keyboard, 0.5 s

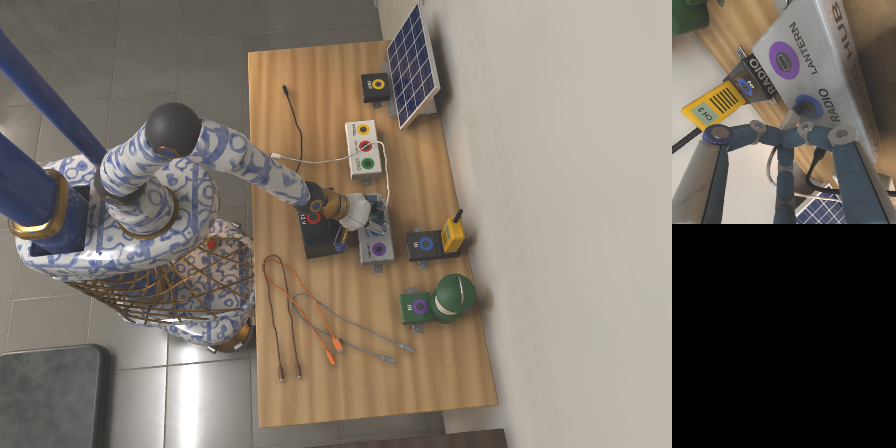R 92 1159 483, 69 72 8, -44 33 84, 1, tips 0 -10 133, 5 2 131, -7 6 133. Base. Camera 2034, -2 93 38, 100 2 0

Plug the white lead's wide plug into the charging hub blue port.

> d4 r2 s9 x1 thumb 0 2 -1 index -2 -2 -2 middle 2 -2 -2
